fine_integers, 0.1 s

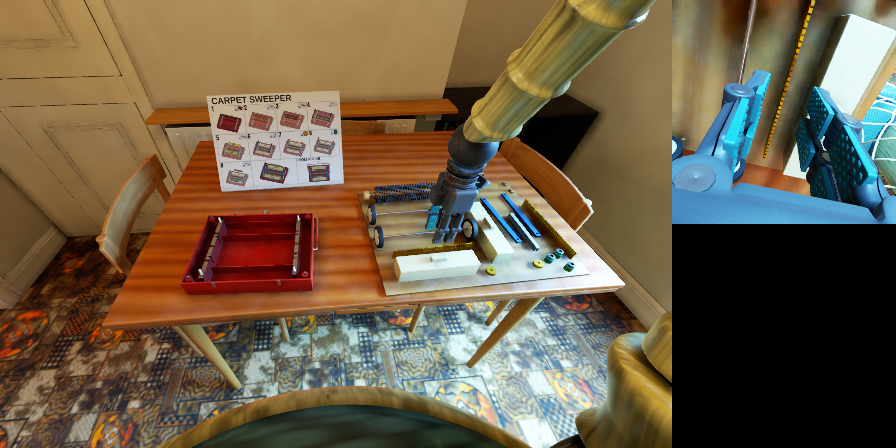R 574 -339 875, 0 1 -100, -100 3 0, 36. Base. Head -8 44. Camera 131 -13 1372, 71 -10 -70, -15 -99 0
57361,-33894,87491,-21886,22451,104,3610,0,0,0,-1482,7761

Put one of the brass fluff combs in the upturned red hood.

57267,-33913,86621,-21859,22442,41,3611,13,0,5,-1482,7761
